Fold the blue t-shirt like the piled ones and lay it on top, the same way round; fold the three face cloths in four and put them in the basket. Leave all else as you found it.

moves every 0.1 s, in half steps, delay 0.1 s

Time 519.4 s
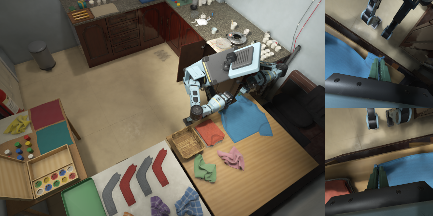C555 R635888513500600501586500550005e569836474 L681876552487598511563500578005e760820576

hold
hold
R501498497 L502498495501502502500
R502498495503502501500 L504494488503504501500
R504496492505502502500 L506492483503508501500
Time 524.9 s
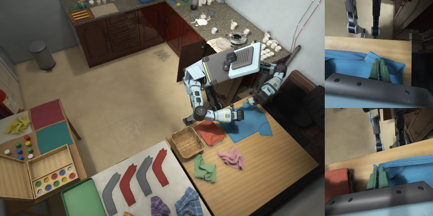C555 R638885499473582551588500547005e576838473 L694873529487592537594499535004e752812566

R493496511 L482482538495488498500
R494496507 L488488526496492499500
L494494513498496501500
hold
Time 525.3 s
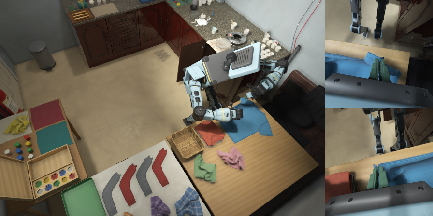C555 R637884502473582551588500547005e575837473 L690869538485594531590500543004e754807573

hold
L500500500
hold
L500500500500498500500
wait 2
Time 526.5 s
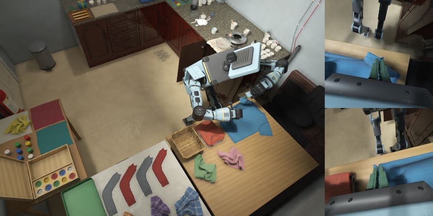C555 R636884502473582551588500547005e574838473 L689869539485594530588500547004e755807574

R493506509 L482506520494482496500e505500509
R493506509 L482508520495482498500e509512507
R493504509 L482508520495482498500e506510504
R493504509 L482508520495482498500e499496504
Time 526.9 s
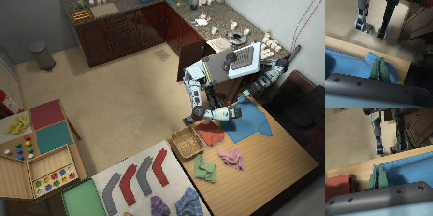C555 R635885504473582551588500547005e573838473 L685871543484596524582500557004e756807576

R493504509 L484504514495486498500e498488505
R494504507 L489504510497490497500e501496502
R497502503 L496502506497494499500e498500501
hold
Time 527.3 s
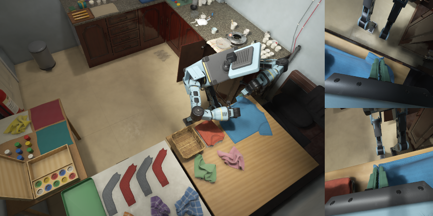C555 R633886506473582551588500547005e571839473 L682872546484597519575500566004e756806576

L500500500
hold
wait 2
R501500497 L501498497
R501498496501498502500 L502496495503500501500
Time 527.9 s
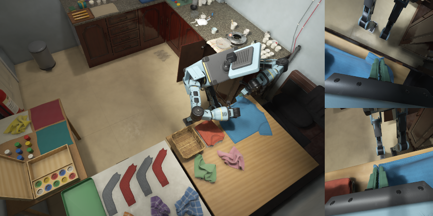C555 R633886506473582551588500547005e571839473 L682872547484597518575500566004e756806577

R502496495 L505494490
R502496493 L506494487503500503500
R503496490501498502500 L507492485506500504500
R505496490503496501500 L510492481506500504500
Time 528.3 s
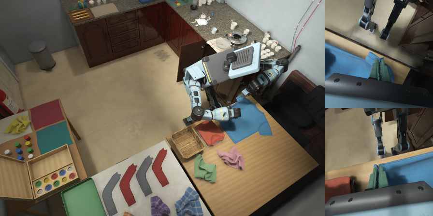C555 R633885505472581551588500548005e572839473 L683871545482596520575500566004e756807576

R505498490 L513494476506500504500
R504498488503498501500 L514498474506500504500
R507500489503498503500 L517500470506500504500
R509500490503498503500 L521504471507502506500
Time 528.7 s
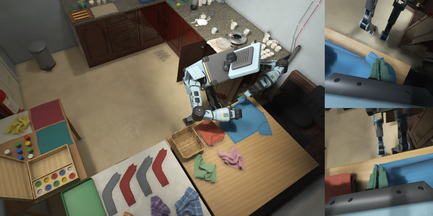C555 R634885503470580552587500549005e574839473 L685870540479595524575500566004e756809575

R509502490505500502500 L525506470507504506500
R510502492505500502500 L530508470508504505500
R510502492e515492501 L529510468508504505500e496510489
R511502494503500503500e517486500 L528512471507506506500
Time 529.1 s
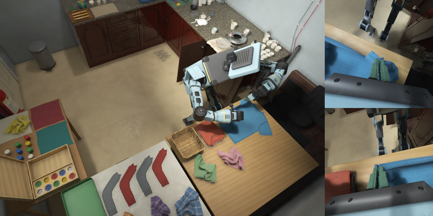C555 R636885501468578554587500550005e577839474 L690871533475592530577500564004e757813573

R509502495505500502500e517488500 L522514473506506504500
R508504493505500502500e515492501 L518518474508506504500
R506502493e511496500 L517522477508506505500
R507504495503500501500e509502501 L517526477508506505500
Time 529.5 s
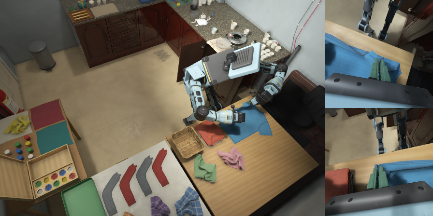C555 R638886499467576556587501550005e580837474 L696874527473589536580500560004e755816570

R507504495505500502500e509504501 L516528479508506505500
R504502494505500502500 L513528478506506504500
R502504495 L512534481506504504500
R504502494503500501500 L512536481508504504500
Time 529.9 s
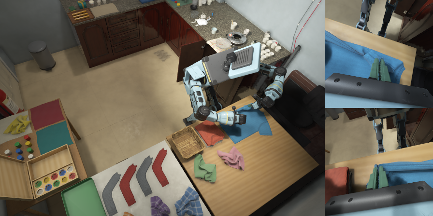C555 R639886498466573559587501550005e582838474 L699880522471586543583500557004e754821565

R504504494 L511536483508504504500
R502504495503500501500 L509536484505504502500
R501502496503500501500 L508532486503504503500
R501502497503500501500 L507528489503504503500
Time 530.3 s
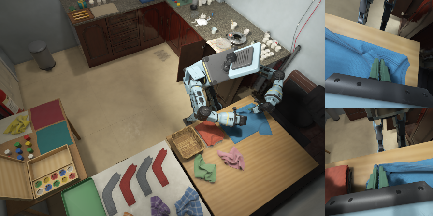C555 R640887497465572560587500550005e584838474 L701887518470583548584499554004e751827560

R501502497 L504522492503502501500
Re504490501 L502516495
L501508497500500500500
R502498499500500500500
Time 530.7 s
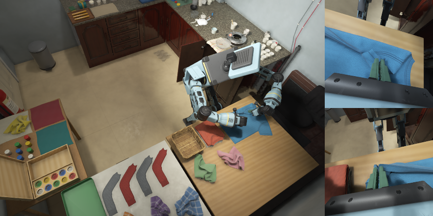C555 R640888496465571561587500550005e585838474 L702892516470581550585500552004e750831558

hold
R500500500
R500500500500500500510
R497500499
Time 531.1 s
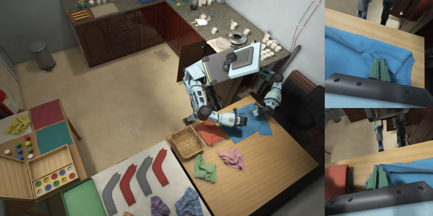C555 R641887496465571561587500550005e585838474 L702893516470581550585500552004e750831558

R497500497500500500526
R496500495
R495498491500500500516
R494496489
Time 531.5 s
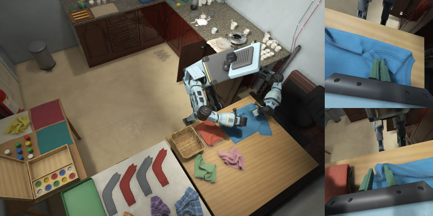C555 R640887495465571561587500550038e584838474 L702893516470581550585500552004e750831558

R495494487500500500506
R496492484494500496500
R498486484486500492500
R498478482484500491500
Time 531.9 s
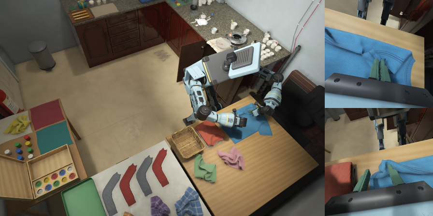C555 R639886492466573559587500550050e583837474 L702893516470581550585500552004e750831558

R499472479484500491500
R499476481487500494500
R499480485492500495500
R499490492
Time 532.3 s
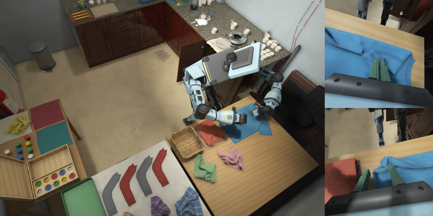C555 R639881488471581551587500550050e580832474 L702893516470581550585500552004e750831558

R501496497
hold
hold
L500500500501502502511
